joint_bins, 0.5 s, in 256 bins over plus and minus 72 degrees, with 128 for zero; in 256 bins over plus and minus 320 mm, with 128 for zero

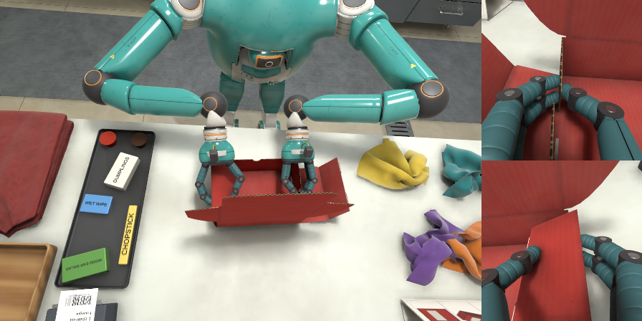R joints 85 61 -56 129 -157 82 -9, 590 -114 71, 84 12 -53, 11 -99 -6, 43, tips 0 -34 144, 12 27 146, -12 26 147. L joints 115 53 -96 129 -158 95 25, 565 99 51, 88 8 -47, 9 -100 1, 0, tips 0 5 145, 12 -8 146, -12 -8 146. Torso joints 350. Base. Camera 807 -104 742, -44 6 -90, -2 100 7

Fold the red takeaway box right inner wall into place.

129 126 127 130 126 135 130 57 128 128 128 128 128 128 128 128 128 128 128 128 128 128 128 128 0 128 128 128 128 128 128 128 128 128 128 128 128 128
